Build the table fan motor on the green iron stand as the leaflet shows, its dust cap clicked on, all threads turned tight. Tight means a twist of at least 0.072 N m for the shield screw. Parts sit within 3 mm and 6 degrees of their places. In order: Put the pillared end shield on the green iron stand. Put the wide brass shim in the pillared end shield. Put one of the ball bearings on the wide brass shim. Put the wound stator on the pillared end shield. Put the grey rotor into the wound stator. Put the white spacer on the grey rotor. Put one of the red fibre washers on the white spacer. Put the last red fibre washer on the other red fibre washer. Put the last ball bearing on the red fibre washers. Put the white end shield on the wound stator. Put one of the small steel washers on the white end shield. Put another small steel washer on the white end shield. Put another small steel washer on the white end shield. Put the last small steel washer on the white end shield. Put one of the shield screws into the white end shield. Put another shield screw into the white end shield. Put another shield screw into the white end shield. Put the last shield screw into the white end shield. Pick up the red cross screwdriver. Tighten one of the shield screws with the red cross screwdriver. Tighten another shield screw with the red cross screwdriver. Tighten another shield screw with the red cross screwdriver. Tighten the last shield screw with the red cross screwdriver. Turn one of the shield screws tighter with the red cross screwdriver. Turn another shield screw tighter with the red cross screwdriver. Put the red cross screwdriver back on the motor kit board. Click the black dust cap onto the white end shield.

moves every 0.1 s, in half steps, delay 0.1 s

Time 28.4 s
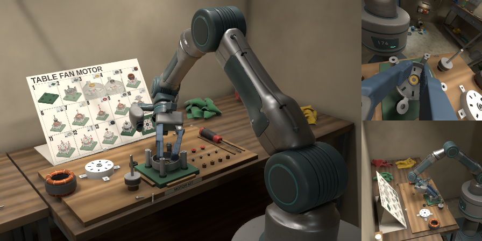C521 R483631511500557418401491494022e521537498

R501462497
R501474497
hold
hold
hold
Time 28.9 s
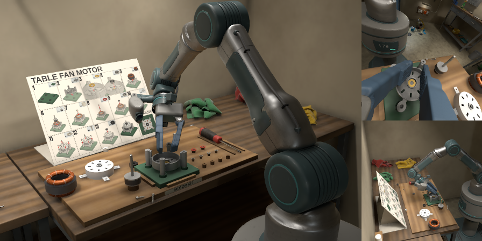C521 R483625511500557418401491494022e523534496

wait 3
R501484502500500500512
R500468511500504500500
R500462536500512500500
R500470564501522502500
R499488587501530502500
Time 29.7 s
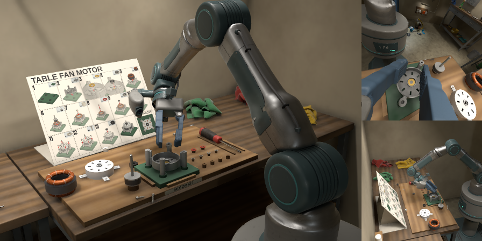C521 R483620514497557418400492497034e524534496

R499506598501534504500
R498520601501534504500
R498530601501534504500
R497536599501534504500
R498540596501534504500
